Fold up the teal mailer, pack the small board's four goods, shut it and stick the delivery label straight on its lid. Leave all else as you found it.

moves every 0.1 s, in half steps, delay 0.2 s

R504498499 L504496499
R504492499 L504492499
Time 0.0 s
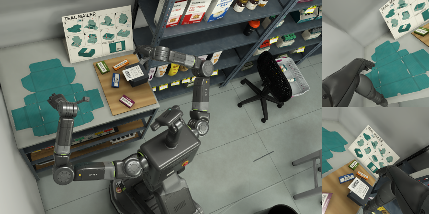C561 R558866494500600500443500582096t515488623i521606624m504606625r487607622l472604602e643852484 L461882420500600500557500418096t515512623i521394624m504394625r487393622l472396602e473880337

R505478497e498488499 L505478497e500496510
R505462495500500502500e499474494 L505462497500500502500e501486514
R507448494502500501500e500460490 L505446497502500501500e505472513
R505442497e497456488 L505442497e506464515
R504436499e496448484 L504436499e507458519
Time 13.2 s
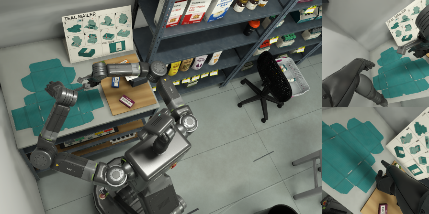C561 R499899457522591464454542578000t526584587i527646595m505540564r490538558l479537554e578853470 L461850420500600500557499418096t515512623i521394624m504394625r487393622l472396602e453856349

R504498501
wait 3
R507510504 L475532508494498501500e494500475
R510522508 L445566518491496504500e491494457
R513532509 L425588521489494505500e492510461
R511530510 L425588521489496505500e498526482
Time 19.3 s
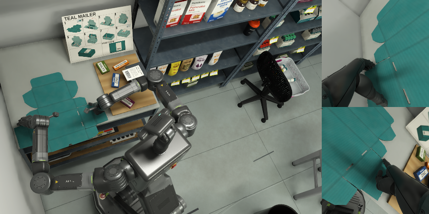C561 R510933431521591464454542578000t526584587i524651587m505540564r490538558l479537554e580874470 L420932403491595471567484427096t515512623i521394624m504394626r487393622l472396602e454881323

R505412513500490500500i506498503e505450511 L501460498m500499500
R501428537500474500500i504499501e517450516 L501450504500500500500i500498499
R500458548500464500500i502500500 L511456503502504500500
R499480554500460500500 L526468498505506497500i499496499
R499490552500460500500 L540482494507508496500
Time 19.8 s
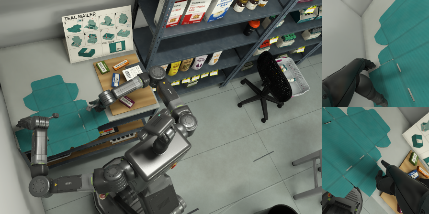C561 R511919432525591466446542573000t526584587i527645595m505540564r490538558l479537554e580866471 L421925400492595471567483427096t515512623i522398625m504394626r487393622l472396602e454878319

R499494552500460502500i500500499 L548494492509510496500i500498500
R498494550500460502500 L549500490509510496500
R499496552500460502500 L549502490509510496500
R496496550500460502500i500503497 L548502492509510496500
R499496552500462502500 L548502492509510496500
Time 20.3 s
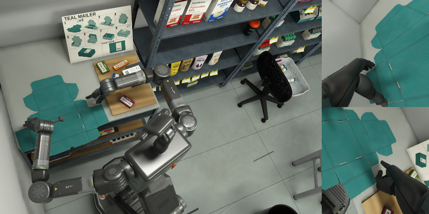C561 R511917444534591476426542553000t526584587i527644597m505540564r490538558l479537554e586864474 L430923399493597477561486422096t515512623i521394624m504394626r487393622l472396602e454877313

R499494552500460500500i500502497 L549502492509510496500
R499494552500460500500i500498502 L549502490509510496500
R498494550500460502500 L549502490509510496500
R501496551500460502500 L549502490509510496500
R500496549500460502500 L547502490507510496500
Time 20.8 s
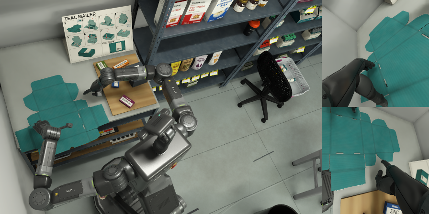C561 R510916458540591488412542524000t526584587i527645595m505540564r490538558l479537554e589864475 L441924397495599485553490416096t515512623i521394624m504394626r487393622l472396602e456876305

R500496549500460502500 L548502492507510496500
R500494549500460502500 L547502490509510496500
R501494551502460500500e491492496 L549502492509510496500
R501494551502460500500e486490495 L549502490509510496500
R498494550500460502500 L549502492509510496500
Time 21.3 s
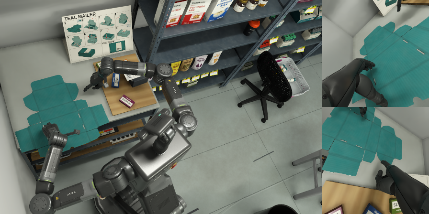C561 R509915471541591502409541493000t526584587i527644597m505540564r490538558l479537554e589864475 L453925395497600493545495411096t515512623i521394624m504394626r487393622l472396602e458875298

R500498539500468502500 L537502493507508496500
R501498522 L522500497
R503498505 L508498498
hold
hold
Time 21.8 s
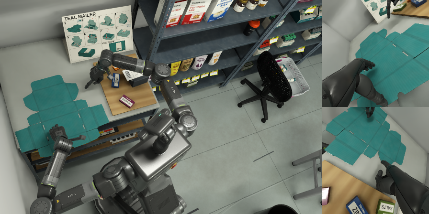C561 R508915482538591514414540468000t526584587i527644597m505540564r490538558l479537554e586863474 L462926394500600500539500408096t515512623i521394624m504394626r487393622l472396602e460873293

hold
hold
R494502508500496500500 L503514503500498500500
R485506516500494500500 L504528507500496500500
R480510519500492500500 L506538509500494500500
R482510519500494500500 L504536509502492501500
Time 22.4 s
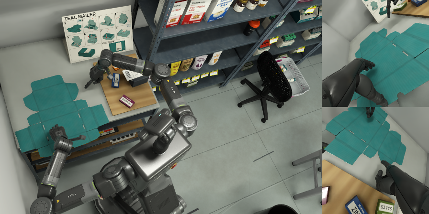C561 R508915482538591514414540468000t526584587i527644597m505540564r490538558l479537554e585863474 L462927394500600500539500408096t515512623i521394624m504394626r487393622l472396602e460873294

R490504511500496500500 L505528503514494507500
R499500504 L505518495530498513500
L508512490537500517500
L508512490539500517500m500500499
L506512492539500517500
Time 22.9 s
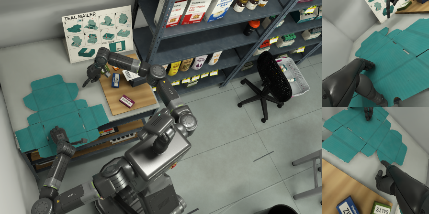C561 R504917486538591515416541464000t526584587i527644597m505540564r490538558l479537554e580864471 L462935395494599513543514411096t515513623i521394624m504393626r487393622l472396602e461876292

R500502500500500502500 L504512493537502515500
R490516494496500509500 L505508497523502511500
R481532490492500518500 L504502499509500504500
R476544487491500523500 Lm500501501
R474546488489500523500
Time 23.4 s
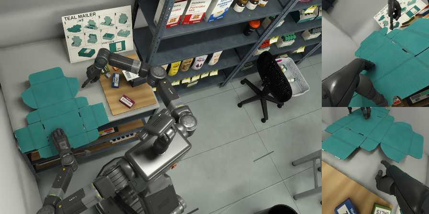C561 R502919485534593514415537463000t526584587i527644597m505540564r490538558l479537554e580865471 L463937395484591539539542418096t515512623i521394624m504393625r487393622l472396602e466876284

R472546486490498525500 Lm499501501
R467540485490498525500 L502500500
R465538484488498526500 Lm500501500
R463536485488498526500
R463536485488496528500
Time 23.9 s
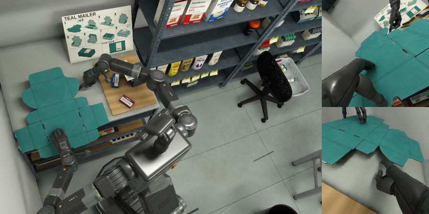C561 R495930482516598507410518460000t526584587i527644597m505540564r490538558l479537554e582875470 L463937395484591539540542418096t515512623i521394624m504393625r487393622l472396602e466876284

R465532484490496525500 L500498502498500499500t501500500
R474516486494500518500e496518491 L499496502486500495500
R487494489498506509500 L499492504475500490500m500502501
R496482491499506502500 L500490506467500485500t501499500
R500480494 L500490506465500484500
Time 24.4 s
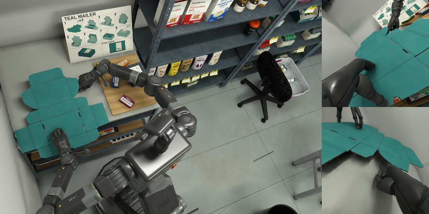C561 R485938477496600498409495458000t526584587i527644597m505540564r490538558l479537554e580884466 L463937395486593534540537416096t515513623i521394624m504393625r487393622l472396602e465875285

R502480493 L500492508463500485500
R502478493i499500500 L498496509463500483500t499501500e477510549
R502480491 L498498509461500483500
R502480491i499501499 L498502509460500481500
R502480491i501501498 L497504513460500481500m500500501
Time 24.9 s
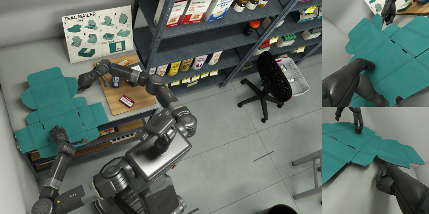C561 R485934475495600498408495460000t526584587i527643597m505540564r490538558l479537554e582882468 L462934396496599510543511411096t516512623i521394624m503394625r487393622l472396602e461876292

R500478494i502502497 L496508516458500480500
R500478492i503503496 L494510516458502480500m501498501
R502480491i504504495 L496510516460502479500m501496502
R502486493 L500512508471500485500m501493502
R501492498 L504516501
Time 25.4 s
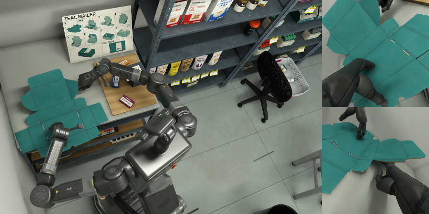C561 R485929473495600498408495461000t526584587i527643596m505540564r490538558l479537554e583881469 L461931399510597479542477412096t515513623i521394624m503400625r487393622l472396602e456880308

Ri500501499 Lm502487500
Ri497499502 Lm502485500
Ri495497504 Lm502483499
Ri495496505 Lt499510496
Lt498517492
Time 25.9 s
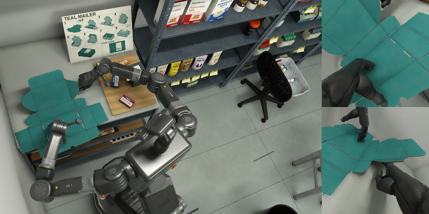C561 R485928473495600498408495461000t526584587i526644596m505540564r490538558l479537554e583880470 L460930400513595472542470414096t515513623i521394624m503402626r487393622l472396602e455881315

R500500500i501499501 Lt498517491
Ri506502497
Ri509504494
Ri511503494
Ri509504493 L505520495492502494500
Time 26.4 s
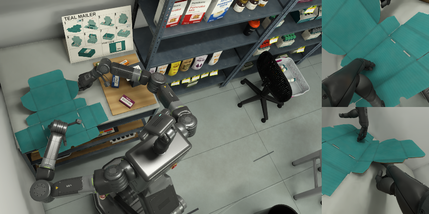C561 R485928472495600497408495461000t526584587i525641599m505540564r490538558l479537554e583880470 L460930400512595472542470414096t513531614i521394624m503402626r487393622l472396602e455880314

Ri504504494
Ri496504496
Ri488500502
Ri488497505
Ri488496505
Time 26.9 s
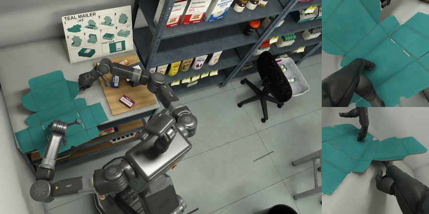C561 R485928473495600497408495461000t526584587i531646593m505540564r490538558l479537554e583881470 L460930400513595472542469414096t513531613i521394624m504401626r487393622l472396602e455880314

Ri493494506
Ri501496505
Ri511498502
R497496486500490500500i512503496
R493490465500478500500i512504495
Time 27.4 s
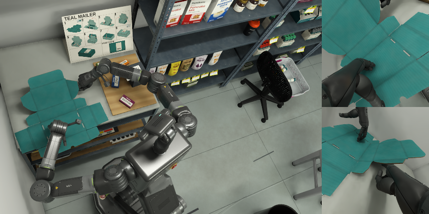C561 R485928472495600497408495460000t526584587i519639601m505540564r490538558l479537554e583880470 L460930400513595472542470414096t513531613i521394624m504401626r487393622l472396602e455880314

R488492445502472500500i512504495
R487500433502476501500i510504494
R490508428500482500500i505504494e487504491
R496512435500490500500i496505494
R504510441500494500500i489505493
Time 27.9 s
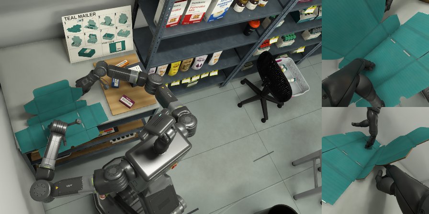C561 R483927462495600497416494446000t526584587i534642599m505540564r490538558l479537554e580881468 L460930400513595472542469414096t513531613i521394624m504401626r487393622l472396602e455880314

R512512448i489504493
R521514484500500500500i490502495
R529518532500506500500i498500500
R536520561503512495500t502499498i506496507
R541516566506516490500t502496500i511496507
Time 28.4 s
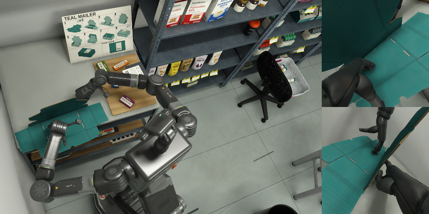C561 R484930451496600496417494444000t526584587i519647591m505540564r490538558l479537554e582883468 L460930400513595472542470414096t513531613i521394624m504401626r487393622l472396602e455880314

R545508548508518482500t502498499i511495507
R545500532510520475500t499500500i511494506e517466518
R545496522514520472500t498502500i511495505
R544494520515520469500t498502501i508498502
R544494520513520470500t498502501i500503497
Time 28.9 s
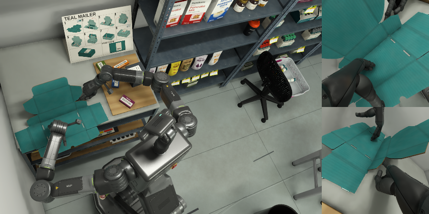C561 R496933464510600502410510458000t527582586i531640600m505540564r490538558l479537554e589881472 L460930400513595472542469414096t513531613i521394624m504401626r487393622l472396602e455880314

R542494518513520470500t499501501i490505494
R531496515509514477500i489506494
R514498507505508488500i489505493
R503498503501502498500i495505494
Ri501504495
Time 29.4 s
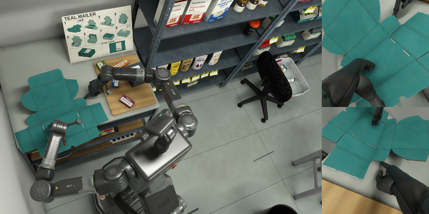C561 R506932468532594509409533474000t525584587i527642599m505540564r490538558l479537554e589873474 L460930400513595472542470414096t513531613i521394624m504401626r487393622l472396602e455880314

Ri505503497
Ri508502496
Ri510502496
R496502501i510500498
R496504501i506496504
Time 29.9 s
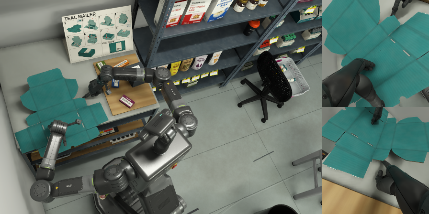C561 R507931468533594509409534475000t525584587i527646593m505540564r490538558l479537554e589873474 L460930400513595472542469414096t513531613i521394624m504401626r487393622l472396602e455880314

Ri500491510
Ri494492510
R500500500i488495507
Ri488496505
Ri490501499
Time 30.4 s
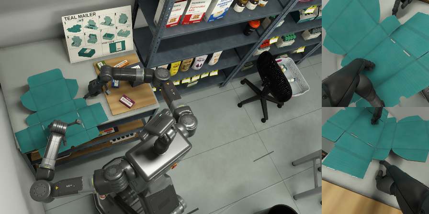C561 R506932468533594509409534475000t525584587i529639601m505540564r490538558l479537554e588873474 L460930400513595472542470414096t513531613i521394624m504401626r487393622l472396602e455880314

Ri501504495
Ri506506494
Ri510505494
Ri513505493
Ri513504493
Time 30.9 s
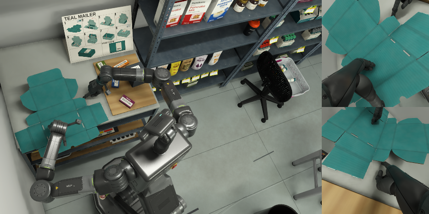C561 R506932468533594509409534475000t525584587i522641599m505540564r490538558l479537554e588873474 L460930400513595472542470414096t513531613i521394624m504401626r487393622l472396602e455880314

Ri511503494
Ri504501498
R502494483499500504500i494498503
R504488460497500511500i487495508
R509482444495504520500i487495508
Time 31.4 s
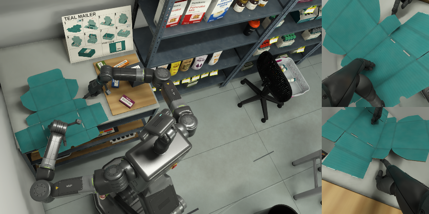C561 R506932468533594509409534475000t525584587i536646592m505540564r490538558l479537554e588873474 L460930400513595472542469414096t513531613i521394624m504401626r487393622l472396602e455880314

R512480439494510524500i488495506
R502484442494516526500i493496504
R489492441494522524500i500499500
R477496442495528520500i510504495e500512498
R470500446498532515500i512504495
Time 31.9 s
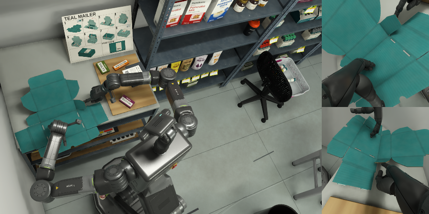C561 R507928454515599503403516482000t525584587i517639602m505540564r490538558l479537554e597876476 L460930400513595472542469414096t513531613i521394624m504401626r487393622l472396602e455880314

R465502449499532511500i513506492
R459506453500534506500i513507489
R455512462500536502500i511507490
R451520469500536500500i504503497
R450532482500534500500i493497506
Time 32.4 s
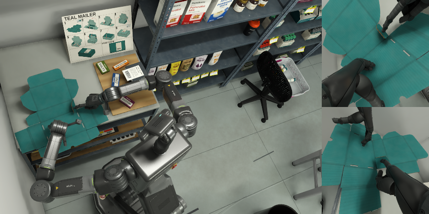C561 R498929441505600499401505510000t525584587i534646592m505540564r490538558l479537554e592880474 L460930400513595472542470414096t513531613i521394624m504401626r487393622l472396602e455880314

R453540493500528500500i487495508
R489514507500508498500i487490512
R537470517499482494500i487489511
R576438522499472494500i489489510e563454546
R593432516499472494500i496497503
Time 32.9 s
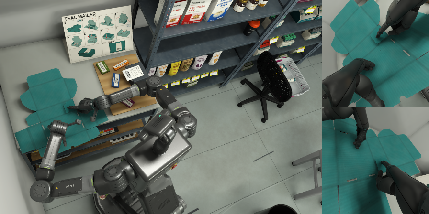C561 R490934437506600498404507528000t525584587i524641599m505540564r490538558l479537554e581885467 L460930400513595472541470414096t513531613i521394624m504401626r487393622l472396602e455881314

R598436506499482494500i505506495
R602440497i509509492
R596452472492502500500i508507493
R582468442484510504500
R559490415477518508500i502501498
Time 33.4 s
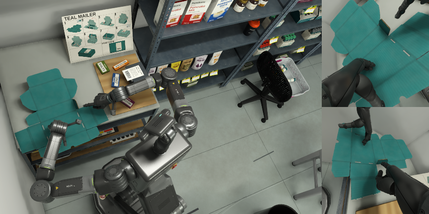C561 R511920439510600499401510513000t525584587i522640601m505540564r490538558l479537554e598875477 L460930400513595472542470414096t513531613i521394624m504401626r487393622l472396602e455880314

R536506398473522509500e500538490
R520518392471522509500e481550480
R515520389469522510500e473562474
R515522389470524512500e470574464
R517522388468524512500e470582454
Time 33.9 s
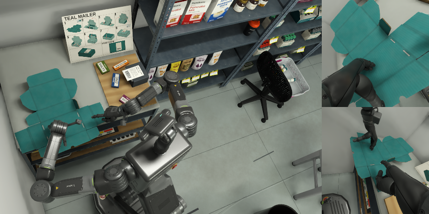C561 R524918415499597478404506528000t525584587i527643597m505540564r490538558l479537554e604882476 L460930400513595472542469414096t513531613i521394624m504400626r487393622l472396602e455880314

R512526394470524512500e472588445
R507532397468524510500e477594434
R494540409468526510500e490592428
R481552424468526510500
R470562437469524508500
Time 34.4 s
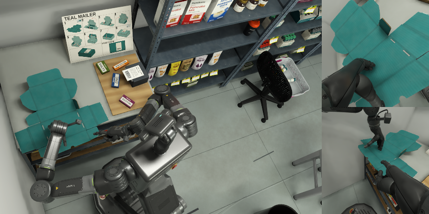C561 R526924387483588455411506546000t525584587i527643597m505540564r490538558l479537554e597902464 L460930400513595472542470414096t513531613i521394624m504400626r487393622l472396602e455880314

R465566445469524508500
R474550461477518506500
R488524484488508503500
hold
hold
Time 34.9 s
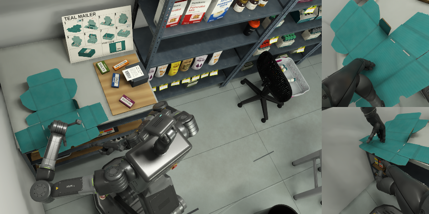C561 R520937372468574440421513559000t525584587i527643597m505540564r490538558l479537554e601921447 L460930400513595472542470414096t513531613i521394624m504400626r487393622l472396602e455880314

hold
hold
hold
R498498507
hold
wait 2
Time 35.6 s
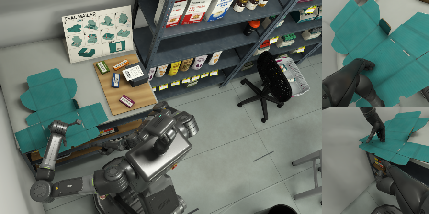C561 R519937372468573440421514559000t525584587i527643597m505540564r490538558l479537554e601922446 L460930400513595472542470414096t513531613i521394624m504400626r487393622l472396602e455880314

R496536507e515502502
R490570511499500502500e527506501
R479572524499500504500
R467546533500500506500
R455512536500500506500
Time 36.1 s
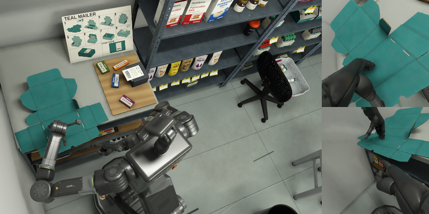C561 R518945373467573440420513559000t525584587i527643597m505540564r490538558l479537554e604922447 L460930400513595472542470414096t513531613i521394624m504400626r487393622l472396602e455880314

R453488528500500506500
R461462510e460486506
R469446493e451486502
R466436496500496500500i501502498
R460434506500492500500i503503496
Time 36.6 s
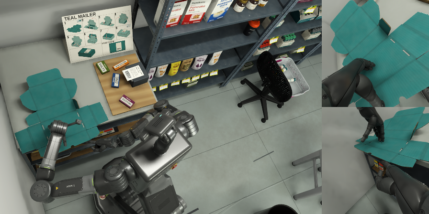C561 R508945378464571440420510559000t525584587i526642598m505540564r490538558l479537554e602920449 L460930400512595472542470414096t513531613i521394624m504400626r487393622l472396602e455880314

R456438521500490502500i505505494
R454444532502490501500i507507491
R452454545i509509489e469452533
R457464550i508509487e479456530
R470478538i505509488
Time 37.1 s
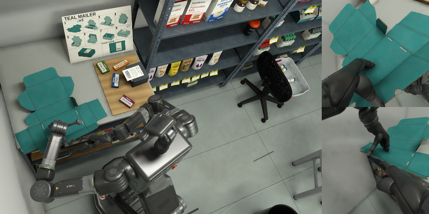C561 R499931381469572438416510554000t525584587i528641599m505540564r490538558l479537554e590913452 L460929400512595473541470414096t513531613i521394624m504394625r487393622l472396602e455880314

Ri500508489
Ri494505495
Ri489501499
Ri488497504
Ri487493507 Lt501496503
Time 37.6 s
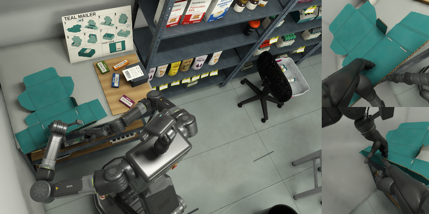C561 R495928385469572437416510553000t525584587i531647592m505540564r490538558l479537554e587907456 L460929400512596473541470414096t513531613i521394624m504394625r487393622l472396602e455880314

Ri489492508 Lt502486508
Ri497495504 Lt503480509
Ri507501499 Lt503479508
Ri513508492 Lt504467506
Ri513511488 Lt504465504
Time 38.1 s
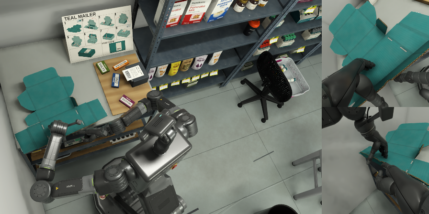C561 R495927386469572438416509553000t525584587i517637603m505540564r490538558l479537554e587907456 L460929400512596473541470414096t515519620i521394624m504394625r487393622l472396602e455880314

Ri513510488 Lt503470502
Ri511509486 Lt504469498
Ri505506490 Lt504468495
Ri496502497 Lt504469492
Ri491496507 Lt503478492
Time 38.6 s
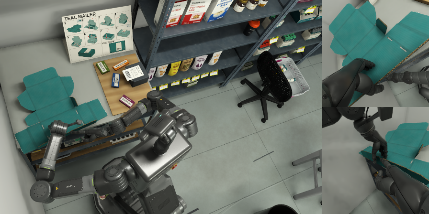C561 R495927386468572438416509554000t525584587i536649589m505540564r490538558l479537554e587907456 L461929400512596473541470414066t520474626i521394624m504393625r487393622l472396602e455880314

Ri492494510 Lt501489495
Ri495495508 Lt500500498
Ri498497504
hold
R499500504
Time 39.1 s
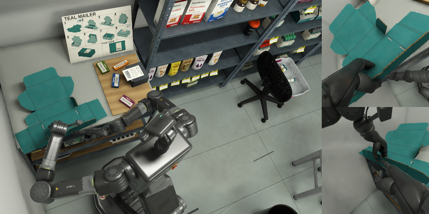C561 R495927386468572438416509554000t525584587i527645596m505540564r490538558l479537554e587907456 L461930400512596473541471414056t521464624i521394624m504392624r487393622l472396602e455880314

Lt497505501
hold
Lt496504501
Lt497499500
L503524497t498494498
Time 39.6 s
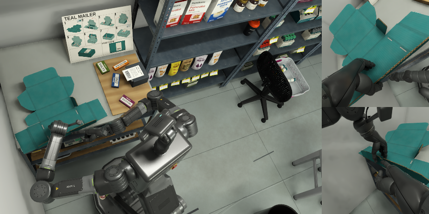C561 R495927386468572438416509554000t525584587i527644597m505540564r490538558l479537554e587907456 L461930400512596474541471414062t520471625i521394624m504393625r487393622l472396602e455880314

Lt499490497
hold
hold
R523506517510490500500
R547510531522478499500 Lt499502502
R562512542530472497500
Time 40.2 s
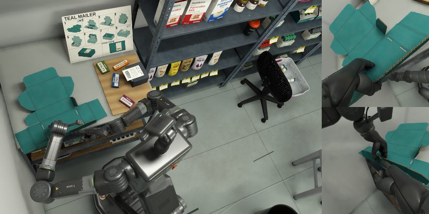C561 R495927386468572438416509554000t525584587i527644597m505540564r490538558l479537554e587907456 L461930400512596474542471414060t518468624i521394624m504393625r487393622l472396602e455880314

R558510543530472497500e535450549 Lt500500502
R551510545532474498500e530448544 Lt501497500
R541508547532476498500 Lt502492498
R537508548534476498500 Lt501496498
R535508551534476498500
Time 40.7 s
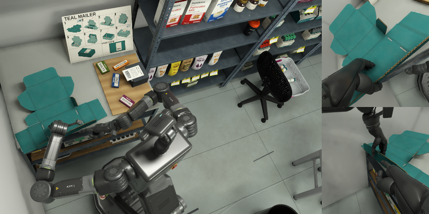C561 R507930394480584449408501538000t525584587i527644597m505540564r490538558l479537554e595897467 L461929400512596473542471414063t517472626i521394624m504393625r487393622l472396602e455880314

R535508549534478498500
R535508549532478498500
R537508548532476498500e524454523
R537508550534476498500
R534510553532478498500
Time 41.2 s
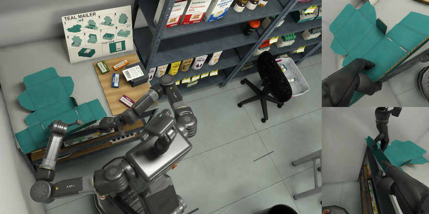C561 R518933407489597476401493516000t525584587i527644597m505540564r490538558l479537554e601886474 L461930400512596474542471414061t518469624i521394624m504393625r487393622l472396602e455880314

R527510559528482497500
R512508565517488496500
R492506566505494497500
R468502562500494498500e504464507
R450496554500492498500i499500500
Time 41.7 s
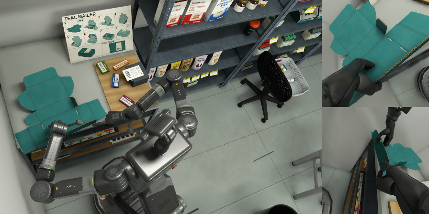C561 R526935422493600500400493497000t525584587i527644597m505540564r490538558l479537554e609877478 L461930400512596474542471414061t518469624i521394624m504393625r487393622l472396602e455880314

R437494545500482498500i497500500
R432496534500472498500i495501499 Lt500499500
R434498523500464500500i495501498 Lt500497500
R437498512500460500500i496502498 Lt501495499
R443500502500460502500i499503497 Lt501492497
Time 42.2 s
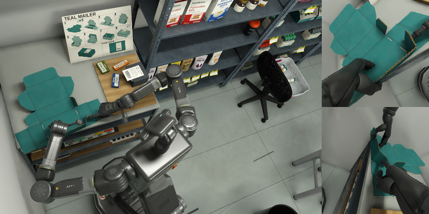C561 R515935434495600499401495484000t525584587i526643598m505540564r490538558l479537554e605868479 L461930400512596473542471414061t518469624i521394624m504393625r487393622l472396602e455880314

R448500490499460502500i503503497 Lt501494498
R461504475498460500500i508501497 Lt501495498
R473504466500464500500i511503494
R500500490500488500500i512503494
R524492523500516500500i509503494e528474512
